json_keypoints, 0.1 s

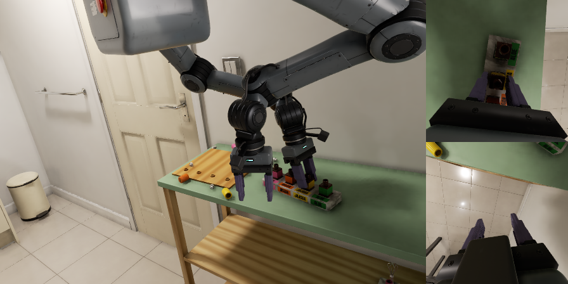R 150 -120 123, 0 0 -100, 71 -71 0, 60. L 377 -70 53, 5 -26 -97, -99 -17 0, 40. Base. Camera -231 -683 538, 42 83 -36, 86 -50 -14
{"right": {"points": [150.5, -120.6, 242.9, 122.0, -92.1, 123.0, 178.6, -148.7, 122.8]}, "left": {"points": [371.2, -39.1, 168.7, 347.1, -75.1, 52.8, 406.2, -64.8, 52.9]}, "base": [0.0, 0.0, 0.000]}

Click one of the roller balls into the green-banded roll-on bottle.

{"left": {"points": [371.1, -39.0, 175.7, 347.1, -75.1, 59.8, 406.2, -64.8, 59.9]}, "base": [-0.1, 0.0, 0.000]}
